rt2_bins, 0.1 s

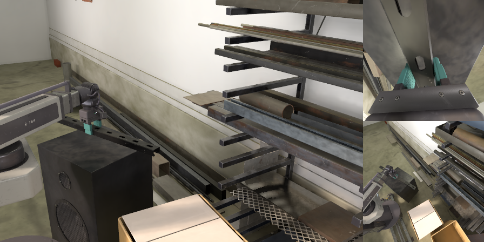R 443 266 626, 0 0 -100, -92 -39 0, 41. Camera 4 -1178 1256, 49 79 -37, 85 -53 1

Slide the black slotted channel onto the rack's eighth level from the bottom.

0 128 128 136 128 128 128 252
